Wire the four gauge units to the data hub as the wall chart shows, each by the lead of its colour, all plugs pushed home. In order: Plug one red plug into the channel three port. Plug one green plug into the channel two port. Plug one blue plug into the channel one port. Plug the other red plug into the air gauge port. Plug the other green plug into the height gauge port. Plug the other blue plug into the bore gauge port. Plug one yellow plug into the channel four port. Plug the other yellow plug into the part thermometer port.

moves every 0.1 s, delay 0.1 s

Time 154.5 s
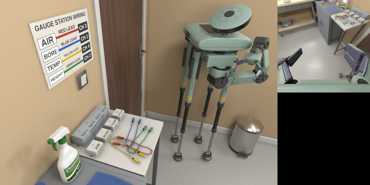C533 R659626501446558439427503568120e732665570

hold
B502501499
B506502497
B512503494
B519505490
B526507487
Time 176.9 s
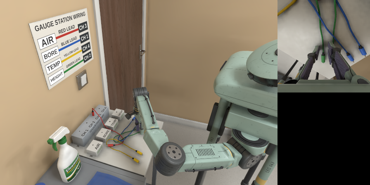C533 R505689447502600500461500592026e529643361

R510500504
R503500501500500500500
hold
hold
hold
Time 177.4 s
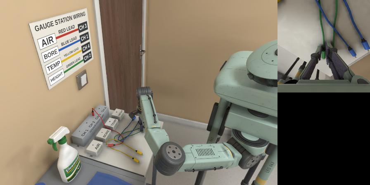C533 R508689448502600500461500592012e529643361

hold
hold
R499497496
R498494490e504495491
R496488480e507493484
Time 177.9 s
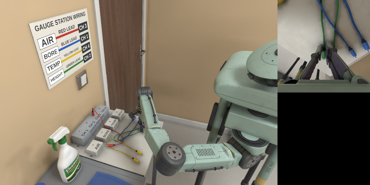C533 R508688446502600500461500592011e529642359

R494482472e509493479
R492475466e512491475
R492471463500500500500e514489474
R491469462501501503500e516490472
R489468463502503507500e518490471
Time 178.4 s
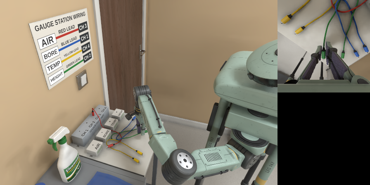C533 R504674428500600502462498592011e536638346

R484468469504507514500e520491471
R477469477505509520500
R468474492505510523500
R459479505505511525500
R451487519504511525500e497506501
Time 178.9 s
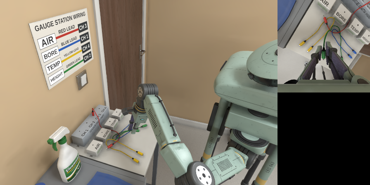C533 R489659419466593513482480596011e544636335

R445492528503510527500e492507508
R440497533503510528500e488512512
R439502533502509528500e487517512
R438504532501509528500e486519514
R439504531501508528500e486521515
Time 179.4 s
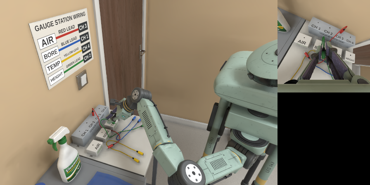C533 R457657435430567525511475596011e537643341

R443504528500507529500
R449506524499506529500
R460507518499505529500
R469509513499504529500
R482513508498503526500
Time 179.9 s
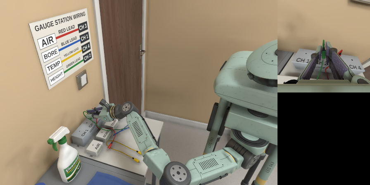C533 R432659445408525532530489595011e532658347

R492515505498502522500
R497512503499501515500
R500509502500500508500
R501505502500500504500
R500503501
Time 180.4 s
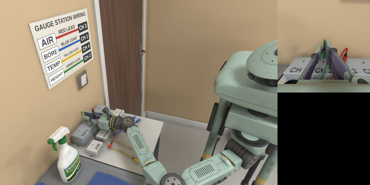C533 R430664446406503533533499594011e532672348

hold
hold
hold
R501502500501500500500
R501504500
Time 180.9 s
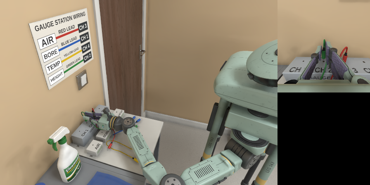C533 R430665446406502533533499594011e532673348

R500506500501500500500
R500506500
R500506500
R500507501
R500510501
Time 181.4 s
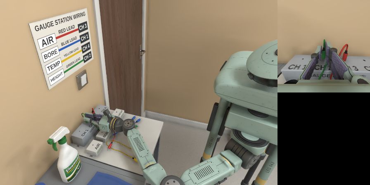C533 R430667446406501533533498594011e532675348

R500514501499500497500
R499517500
R499518500499500496500
R500514500499500496500
R500513501
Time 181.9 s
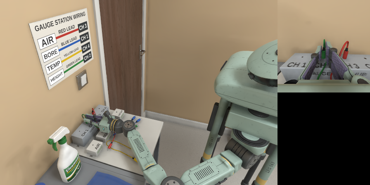C533 R430669446406502533533498594011e532677348

R500507501499500498500
R500502501500500499500
R499501500
hold
R500501500
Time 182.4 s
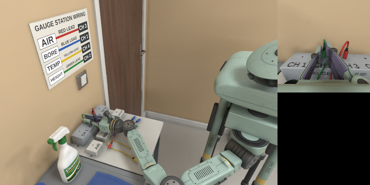C533 R430669446406502533533498594011e532676348

hold
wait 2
R500501500500501500517
hold
R500501500500500500500
hold
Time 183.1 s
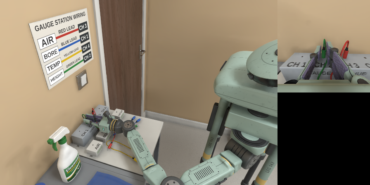C533 R430669446406502533533498594023e533676348

R500499501
hold
hold
R503499499
R506496497
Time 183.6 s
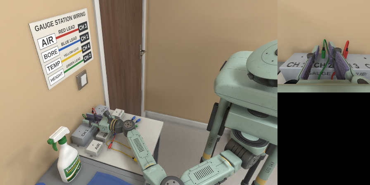C533 R431669446406502533533498594028e533676348

R511485496
R514474494500500499500
R517465494502500493500
R518463495505499485500
R524471501509498474500
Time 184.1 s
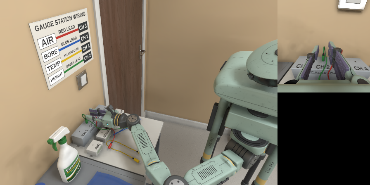C533 R438655443406511533532491594028e534663343

R532480506512496465500
R541490514512494461500
R549495519511491460516
R556498522509488460500
R559502524506486461500
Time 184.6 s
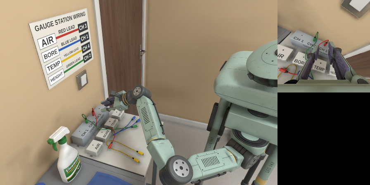C533 R462649451429564529500458591033e531644353

R558512524504484463500
R556523524502482464500e491491540
R550533521500480466500e492498537
R543540519498479467500e494498534
R533545515495478467500e496497532
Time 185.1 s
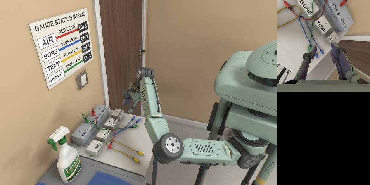C533 R491662463474595516446472580044e527639372

R523541511493479469500e497499530
R511530507495485479500e497504522
R504518503497492489500
R501509500
R500503500500499499500
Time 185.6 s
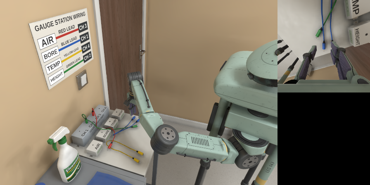C533 R497676466505600506424500565045e526641382

hold
hold
R499510501499501501482
R499520502498501501500
R500522503
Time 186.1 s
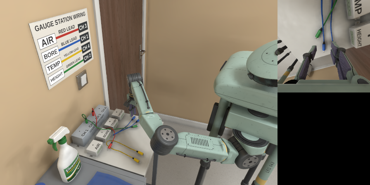C533 R497680466504600504424500566040e525643382

R501519501
R501516500
R500512500
R500508501
R500505500e500499499
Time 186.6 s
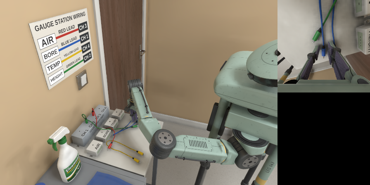C533 R497688467504600504424500566026e524647382

R500502500
hold
hold
R500500500500500500474
hold
hold
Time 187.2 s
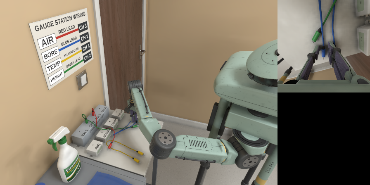C533 R497689467504600504424500566023e525646381

hold
hold
hold
hold
hold
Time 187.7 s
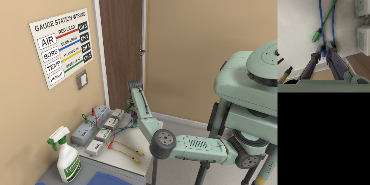C533 R497689467504600504424500566012e525646381

hold
hold
R498495495
R496488488500501501500
R492476477502504505500
R487466469503508510500
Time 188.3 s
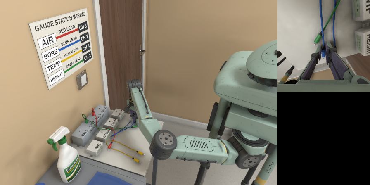C533 R495683462501600505426497568012e525644376

R477462464504513517500e511482459
R468461462505517523500e515483452
R460464463504517525500e516490454
R454470467503516525500e514499461
R448477472501516526500e512503468
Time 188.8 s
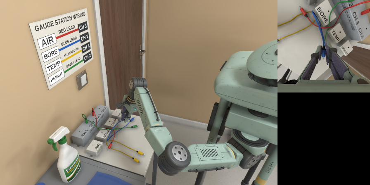C533 R477664442465592517456467584012e532638354

R442483475499515527500e509508474
R439491481498514529500e506515479
R436498487497515531500e504522481
R434502490495514533500e502525485
R437504491494512534500
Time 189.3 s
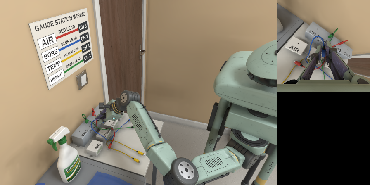C533 R444659432428564528501461592012e535646343

R447507493492511536500
R458509494490509537500
R475511498490506536500
R489512501490504532500
R497510502493502523500
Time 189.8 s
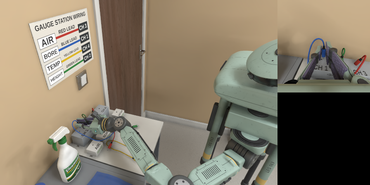C533 R424663429407515532531491595012e536667339

R499508502497501512500
hold
R500502501500500501500
hold
hold
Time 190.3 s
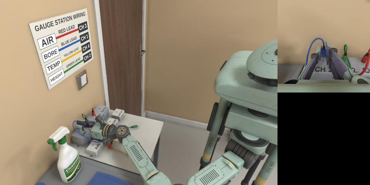C533 R424665430406505533533498594012e537674339

R500502501
R500504501
R500506500
R500506500
R501508500
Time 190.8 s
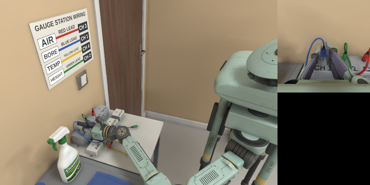C533 R424666430406505533533498594012e537676339

R500511500
R500514501
R500514501500501498500
R500516501499501496500
R499518501499500495500
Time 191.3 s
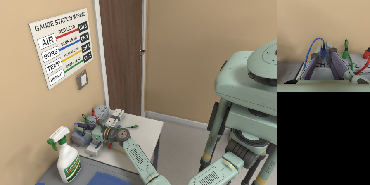C533 R425670430406505533533498594012e538678339

hold
hold
R500507501500500498500
R500500501500500500500
R500499501
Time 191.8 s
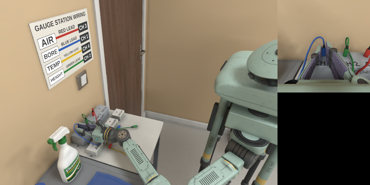C533 R424671430406505533533498594012e538679339

hold
hold
R500498500500500500516
hold
hold
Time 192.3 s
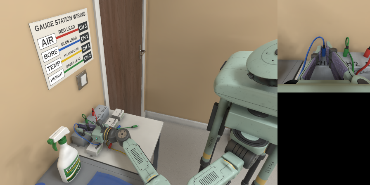C533 R424670430406506533533498594015e538678339

hold
hold
R500501500
R501500500
R504499499
R509493497
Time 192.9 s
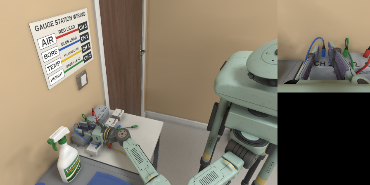C533 R425670430406506533533498594028e538678338

R513484495
R516477493502500499500
R517473494505500497500
R515476494510499492500
R512485496516499487500e502494496
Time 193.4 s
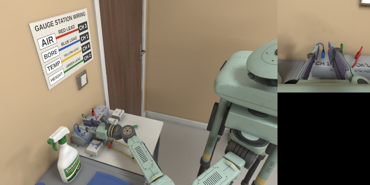C533 R433660427406507533532492594028e541671333

R509492497523497482500
R507496498529494477500
R506497499533492474500
R506499499534490473500
R507499498533487473500
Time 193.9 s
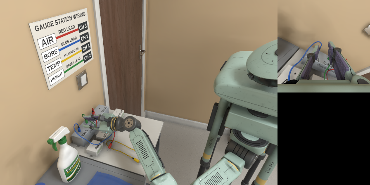C533 R437656425410528533509437577028e539674336

R509498498532485473500
R510497498532483473500
R510498498531481473500
R511499497530479473500
R513498497528477473500e491495517
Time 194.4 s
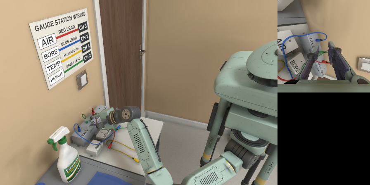C533 R443655424420552531453415522028e533676346

R513498497527475474500e491492517
R513498498526473475500e491492518
R512499498524472475500e491491519
R512498497523470475500
R513498497521468475500e493486516
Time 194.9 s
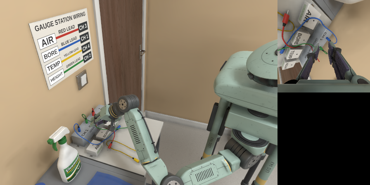C533 R450654423437572527425452454028e529672355

R513498497519467476500e496477507
R512498497518466477500
R512498497516464477500e503459492
R512500498514463477500e508446483
R511498495512462478500e509452490
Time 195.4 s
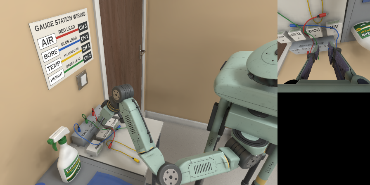C533 R456653421457588520463503407028e529654355

R510500497511462479516e508458498
R509504498509460480500e508460501
R508509497506459481500e504475507
R507516498504459481500e499487513
R505524499503459482500e498495511
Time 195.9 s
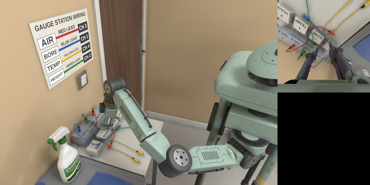C533 R462656420480597513540520410042e531637357

R504530499501460484500e495501511
R503532499499465486500e494509510
R502529500498474489500e495508509
R502522500498482493500e498503504
R501513500499490497500e500498501
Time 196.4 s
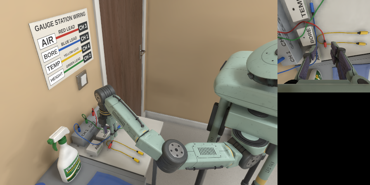C533 R464672420501600507588503452044e529640362

R500507500499495498500e502498500
Re501499501
R500501500500500500500
hold
R500500500
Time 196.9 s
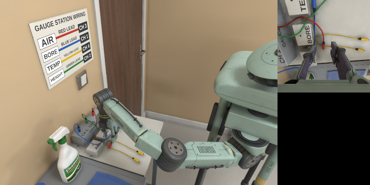C533 R464674420503600506591500458044e530639362

R500505500502501499477
R500514500506502497500
R499520499507501497500
R500520500
R501517503501500500500
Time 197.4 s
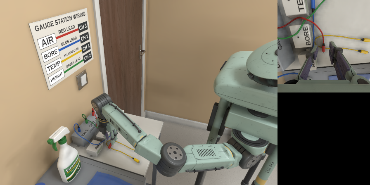C533 R463681419506599513590500457025e529645359

R501514503
R501510501
R501507500
hold
R500501500
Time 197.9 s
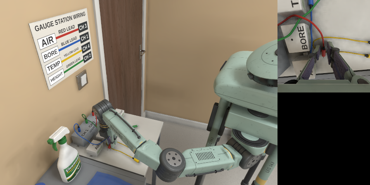C533 R464687420506599513590500457021e529648357

R499500500500500500479
hold
hold
hold
hold
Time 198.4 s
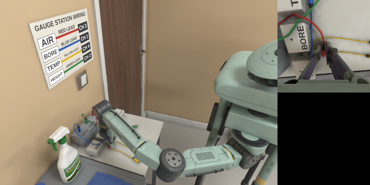C533 R464687420506599513590500457012e529648358

hold
hold
hold
R500493500
R501484500500501501500e502488501
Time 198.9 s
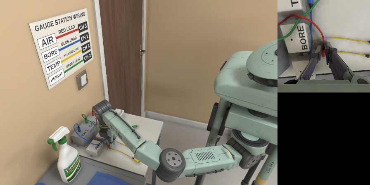C533 R464686420506599513590500457012e529647358

R501471500501502504500e504482498
R501461500503503508500e507482491
R502457499504506513500e511482482
R503461499505510518500e515486473
R503473499504515524500
